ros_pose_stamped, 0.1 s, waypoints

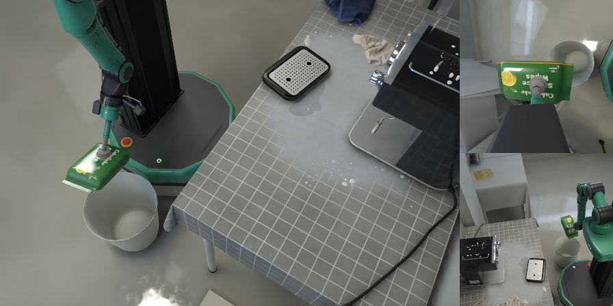R 90 -398 605, 5 -62 -79, -22 76 -61, 0. Camera 707 -681 1623, -25 42 -87, 85 52 0
pose: {position: {x: 0.0896, y: -0.3979, z: 0.6053}, orientation: {x: 0.112, y: -0.938, z: 0.327, w: 0.012}}
gripper: {position: 0.0000}

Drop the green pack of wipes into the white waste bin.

pose: {position: {x: 0.0925, y: -0.3982, z: 0.5476}, orientation: {x: 0.111, y: -0.936, z: 0.335, w: 0.012}}
